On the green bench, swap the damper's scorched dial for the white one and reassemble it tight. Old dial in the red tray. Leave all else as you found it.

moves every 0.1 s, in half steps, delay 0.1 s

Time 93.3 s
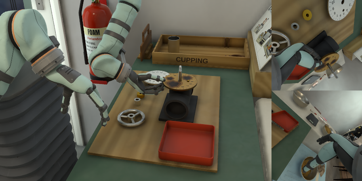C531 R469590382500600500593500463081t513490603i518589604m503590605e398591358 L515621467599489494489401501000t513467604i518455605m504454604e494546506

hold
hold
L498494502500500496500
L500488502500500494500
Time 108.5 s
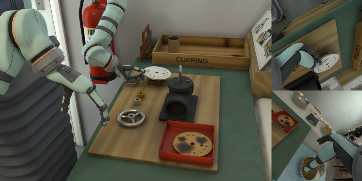C531 R469590382500600500593500463081t513490603i518589604m503590605e398591358 L500635512599501512501400500000t513467604i517455605m503455604e481560551

L496490500503500482500e494520494
L498492500501500490500i499516492m501507497
hold
L498498500500500498500
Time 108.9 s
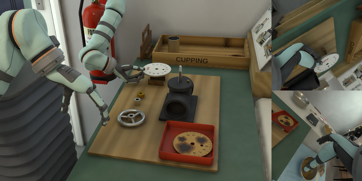C531 R469590382500600500593500463081t513490603i518589604m503590605e398591358 L500633512599490512490401499000t513467604i517455605m503455604e479564550

hold
hold
L498496500
hold
L498490498
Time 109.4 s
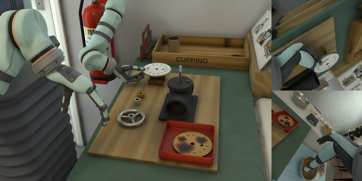C531 R469590382500600500593500463081t513490603i518589604m503590605e398591358 L500633512599489512489401499000t513467604i517455604m503455604e479565550

L500480496
L502462494
L503440488500500498500
L505420482
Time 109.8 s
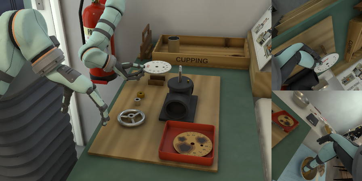C531 R469590382500600500593500463081t513490603i518589604m503590605e398591358 L500629511599489512489401499000t513467604i517455604m503455604e479562551

L506404475e511456509
L511402461502500496500e518460497
L518412443t503472485m501506498
L524432424
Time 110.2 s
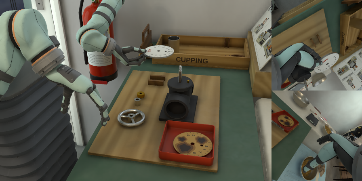C531 R469590382500600500593500463081t513490603i518589604m503590605e398591358 L502610505599489512489401499000t513467604i517455604m503455604e481553553

L529460408500502498500
L533482399
L532496397e527518412
L529502406
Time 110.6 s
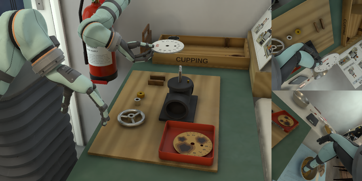C531 R469590382500600500593500463081t513490603i518589604m503590605e398591358 L509600486599488511488401498000t512467604i517455604m504454604e487556540

L524502420
L517502439
L511502461
L506500479
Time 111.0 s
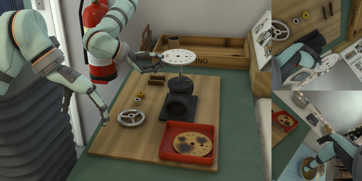C531 R469591382500600500593500463081t513490603i518589604m503590605e397591358 L515601466599488511488401498000t512467604i517455604m504454604e490559522

hold
L498496500500502500500
hold
hold
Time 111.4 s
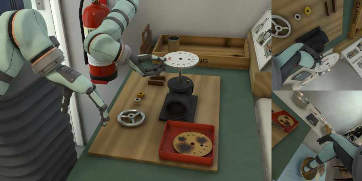C531 R469590382500600500593500463081t513490603i518589604m503590605e397591358 L516602465599488511488401499000t512467604i517455604m504454604e491559521

L498498502
hold
L498504502498502500500
L496510504496504502500
